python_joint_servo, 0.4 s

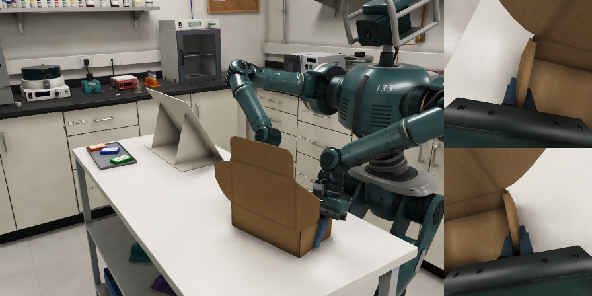R joints 106 26 -124 106 -109 54 -100, 504 -90 36, 40 5 -92, 14 -99 0, 9. L joints 106 28 -127 112 -115 60 -79, 474 128 18, 40 6 -92, 14 -99 0, 9. Torso joints 378. Base. Camera 1144 685 555, -55 -77 -32, -81 59 -3
right.servo_j([1.844, 0.447, -2.161, 1.842, -1.909, 0.939, -1.740])
right.gripper.move(0.009)
left.servo_j([1.846, 0.491, -2.220, 1.958, -2.002, 1.039, -1.373])
left.gripper.move(0.009)
torso.move(0.378)
base.move(0.000, 0.000, 0.000)

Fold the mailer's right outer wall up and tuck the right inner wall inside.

right.servo_j([1.812, 0.440, -2.167, 1.820, -1.921, 0.925, -1.743])
right.gripper.move(0.008)
left.servo_j([1.838, 0.486, -2.225, 1.951, -2.008, 1.039, -1.369])
left.gripper.move(0.002)
